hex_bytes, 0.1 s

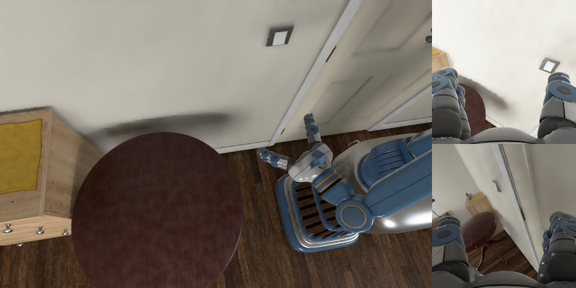R 761 651 617, -97 7 24, 25 43 87, 115, tips 0 -72 116, 15 70 117, -15 70 117. L 180 570 235, -55 11 83, 79 -23 56, 115, tips 0 72 116, 15 -71 117, -15 -71 117. Camera 1890, 0 93 36, 100 0 0

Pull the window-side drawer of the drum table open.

79C82E8078008008000008008008008008008008008008007887E380F800800800000800800800800800800800800800
